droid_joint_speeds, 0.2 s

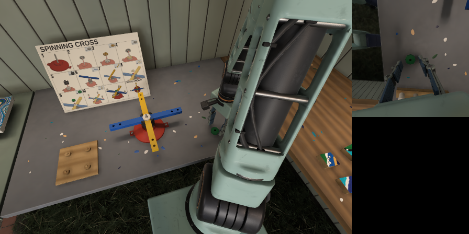R joints 30 18 1 135 -1 27 -138, 320 -160 49, -1 0 -100, 94 34 -1, 54. Torso joints 370. Base. Camera -9 115 647, 57 -16 -81, -28 -96 0

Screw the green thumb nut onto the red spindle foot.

[0.06, 0.17, 0.06, 0.02, -0.07, -0.18, -0.22, 0.61, 0.000, 0.000, 0.000, 0.00]
